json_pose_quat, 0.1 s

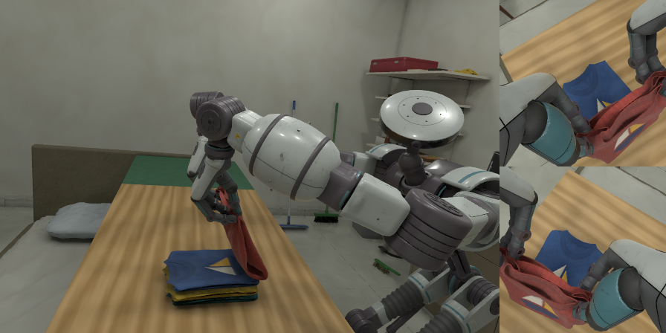R 797 -2 249, -63 17 -76, 77 10 -62, 0, tips 23 49 153, 30 71 154, 5 61 154. L 803 151 247, -65 -10 -75, -76 18 63, 0, tips 22 -46 154, 31 -65 156, 6 -61 153. Base. Camera 998 923 551, -28 -93 -22, -96 26 11
{"right": {"position": [0.797, -0.002, 0.249], "rotation": [0.308, -0.649, -0.676, 0.167], "gripper": 0.000, "thumb": [0.023, 0.049, 0.153], "index": [0.030, 0.071, 0.154], "middle": [0.005, 0.061, 0.154]}, "left": {"position": [0.803, 0.151, 0.247], "rotation": [0.297, 0.612, -0.709, -0.187], "gripper": 0.000, "thumb": [0.022, -0.046, 0.154], "index": [0.031, -0.065, 0.156], "middle": [0.006, -0.061, 0.153]}, "base": [0.000, 0.000, 0.000]}

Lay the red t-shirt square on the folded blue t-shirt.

{"right": {"position": [0.802, -0.002, 0.248], "rotation": [0.314, -0.647, -0.673, 0.173], "thumb": [0.026, 0.084, 0.137], "index": [0.029, 0.050, 0.146], "middle": [0.007, 0.050, 0.148]}, "left": {"position": [0.807, 0.151, 0.246], "rotation": [0.301, 0.611, -0.706, -0.193], "thumb": [0.026, -0.081, 0.137], "index": [0.028, -0.040, 0.144], "middle": [0.007, -0.051, 0.148]}}
